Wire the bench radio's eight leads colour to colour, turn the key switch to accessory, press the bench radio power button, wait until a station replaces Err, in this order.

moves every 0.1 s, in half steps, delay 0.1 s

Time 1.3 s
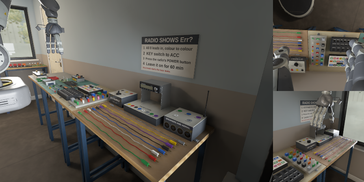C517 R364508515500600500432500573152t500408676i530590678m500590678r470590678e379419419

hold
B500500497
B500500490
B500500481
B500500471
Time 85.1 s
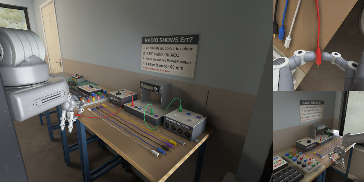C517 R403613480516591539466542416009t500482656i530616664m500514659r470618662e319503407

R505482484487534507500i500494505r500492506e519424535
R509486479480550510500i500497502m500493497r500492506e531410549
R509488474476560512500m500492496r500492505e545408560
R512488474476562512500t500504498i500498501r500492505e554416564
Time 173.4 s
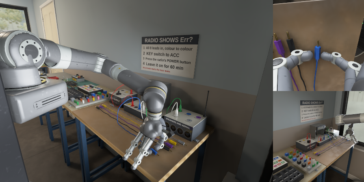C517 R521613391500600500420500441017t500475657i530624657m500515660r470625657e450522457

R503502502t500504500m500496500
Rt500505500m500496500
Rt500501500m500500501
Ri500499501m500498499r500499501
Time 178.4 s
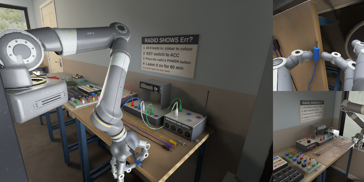C517 R503615376537591522422542454016t500475657i530595676m500515660r470594676e481486434

Rt500505501i500523486m500499500r500523487e526456452
Rt500506500i500529481m500500501r500530480e517470468
R497504500
Rt500501500m500499500
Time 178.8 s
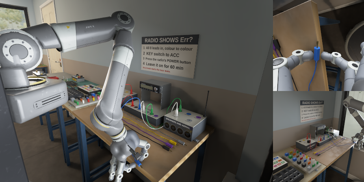C517 R503615376537590522422543454016t500477658i530618663m500516661r470617663e484479427

R497504500t500503499i500502498m500495498r500505495
R497498500t500506497i500494505m500491495r500501499
R496488499499498502500t500508497i500492506m500488494r500497502
R492480501495482506500t500506497i500492506m500491495r500495504
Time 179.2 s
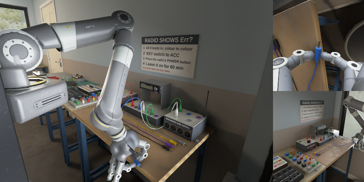C517 R502614376536591521422542454010t500480657i530620660m500513659r470617663e484478427

R484478505492464514500t500505498i500492506m500491496r500495503
R476482509489450521500t500506498i500492505m500491496r500497502
R471486511485440526500i500492505
R470488513484434528500t500506498i500492505m500490496r500501499
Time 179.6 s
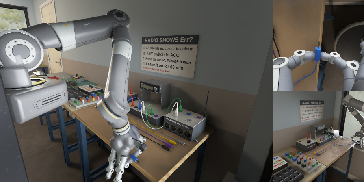C517 R497610377514596523439526425008t500481657i530609668m500512659r470606671e477477435

R469488514484432528500i500492504m500490495
R467494513484432528500t500506497i500492504r500502498
R463500515484434528500i500493504
R457508517484434528500
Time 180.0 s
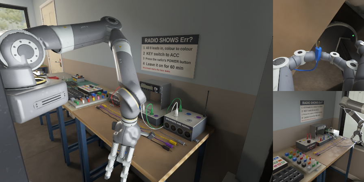C517 R489608380484598510482507402008t500481657i530600673m500512660r470602674e466483447

R449518517484434528500i500496503e425560561
R449524517484434528500i500496502
R455526516484436528500
R471526515487446523500
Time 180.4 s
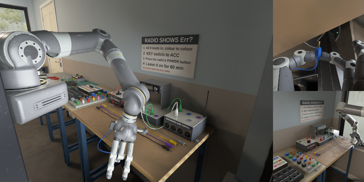C517 R477613383465592484533496406008t500481657i530595676m500512660r470602674e449496459

R489526511491460518500
R498518506494476511500
hold
hold
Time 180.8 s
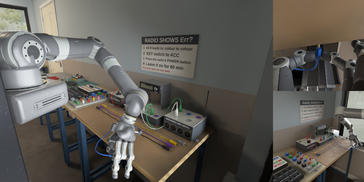C517 R476616384461588472552495415008t500481657i530595676m500512660r470602674e443502462

R507500508
R512498514
R515488514498498493500
R514478508495496486500
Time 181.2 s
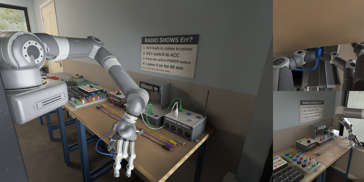C517 R478616386462588472552495414008t500481657i530595676m500512660r470602674e443502462

R514476508496494482500e451490515
R516478509496494482500e449496514
R517482513496494482500
R515486517495496484500
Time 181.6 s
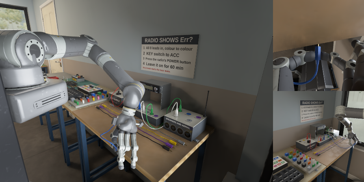C517 R482610389477592467554484417008t500481657i530595676m500512660r470602674e430499465

R517488518495496484500
R517492518495496484500
R510494510497498490500
R503492502
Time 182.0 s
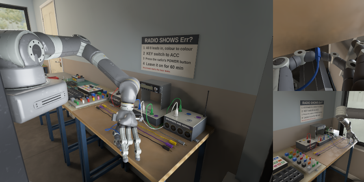C517 R485609392487592464554476419008t500481657i530595676m500512660r470602674e422499467

R503482500501502498500
R506468502501510498500
R520452513503526500500
R539440522503544500500e554450486
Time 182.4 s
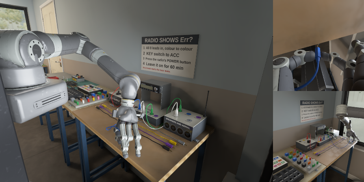C517 R487601393485593466545476414008t500481657i530595676m500512660r470602674e424493466

R555432527504556498500e567442478
R561430532504562498500e576438470
R560428533506564499500e578432461
R561428532507564498500e571432456
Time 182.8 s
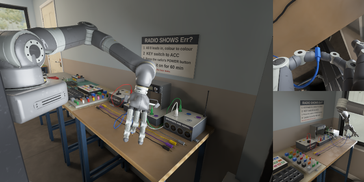C517 R498588400475594476508478403007t500481657i530595676m500512660r470602674e435483462

R561430532507566498500e562436455
R560434533507566498500
R565444537507564498500
R570458541507564498500
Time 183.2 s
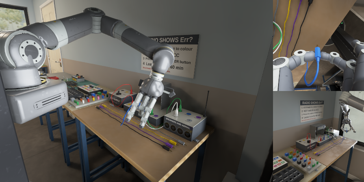C517 R511573407470595495459482410007t500481657i530595676m500512660r470602674e449469452

R574472544507566498500
R573482543504560498500
R544490528504536498500
R514498511
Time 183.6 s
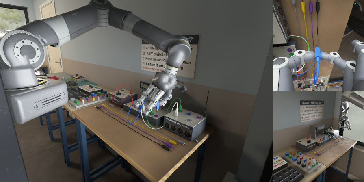C517 R527567417473596512423486438007t500481657i530595676m500512660r470602674e461462441

R499502502501502498500
hold
R500500500
hold
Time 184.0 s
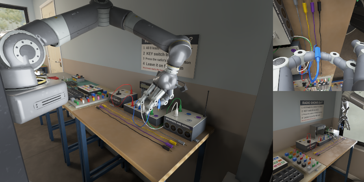C517 R528567417474596512422486439007t500481657i530595676m500512660r470602674e461462441

R505498504500504500500t500508497i500502499m500487493r500507495
R534494521503528500500t500514493i500504498m500478486r500509494
R565488540504552498500t500519489i500503499m500471479r500508495e529500479
R579484545505562496500i500501500r500506496e526500479
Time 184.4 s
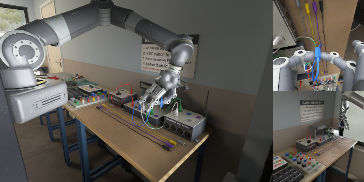C517 R535565422478596519411488456006t500482657i530598675m500512659r470605672e464461439

R579484548505566496500t500519489i500498501m500470479
R576484548506566495500i500497501
R578484550506566495500r500503498
R579484551508566496500m500470478r500503498
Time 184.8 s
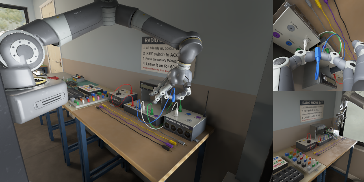C517 R551562432490595529400491498006t500483657i530595676m500512660r470605672e468461436

R580484551506564495500
R579494548505556496500
R578508547505548496500
R566536538502530497500
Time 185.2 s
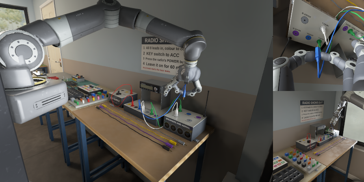C517 R571561444508594533412491546006t500483657i530595676m500512660r470605672e472466434

R552562527501514498500
R531574516e525564504
R512574507e515552507
R502562504
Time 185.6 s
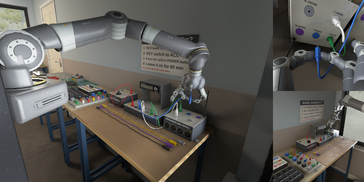C517 R578574448510594533415491551006t500483657i530595676m500512660r470605672e478476434

R502544501
R501522498
R500506500
R497500500500500497500
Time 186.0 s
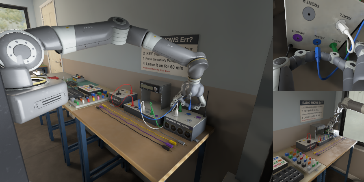C517 R579582449511594533414491551006t500483657i530595676m500512660r470605672e479482434

hold
R500500500
hold
Rt500519488i500508496m500469478r500507495
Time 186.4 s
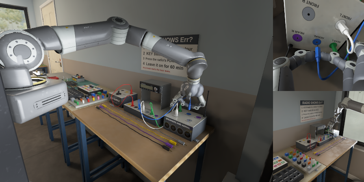C517 R579582449512594533414492551006t500483657i530595676m500512660r470605672e479482435

Ri500518490
Ri500518489r500507495
Ri500518488r500507495
Ri500514490r500507495
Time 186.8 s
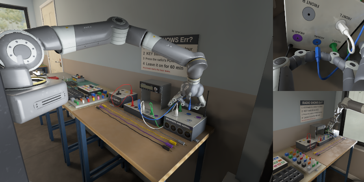C517 R579582449512594533414492551006t500483657i530612667m500512660r470607671e479482435

Rr500507495
Ri500507494r500507495
Rr500507495
hold
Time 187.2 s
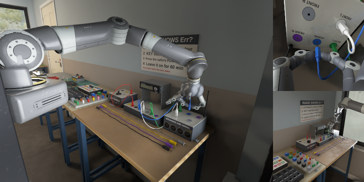C517 R579582449512594533414492551006t500483657i530624657m500512660r470612667e479482435

hold
R503506502496500502500
R505512506492500501500
R504512505
